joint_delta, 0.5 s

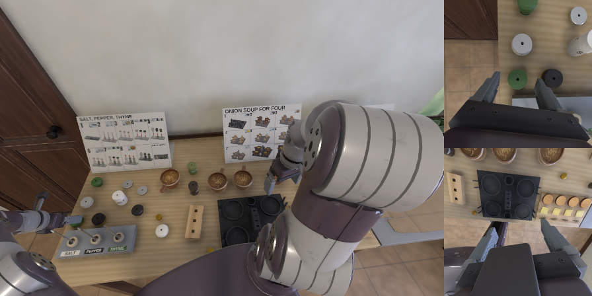R joints 38 -12 15 132 -1 44 -38, 240 -332 1173, 0 -1 -100, 0 -100 1, 94. L joints 36 66 11 67 45 32 79, 547 439 923, 38 -19 -91, -45 -89 -1, 73. Torso joints 831. Base. Head -22 48. Camera 15 -29 1706, 62 -26 -74, -38 -92 0

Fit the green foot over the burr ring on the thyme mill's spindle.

R501499500501500500499500 L497562505451523486476500 B500500500
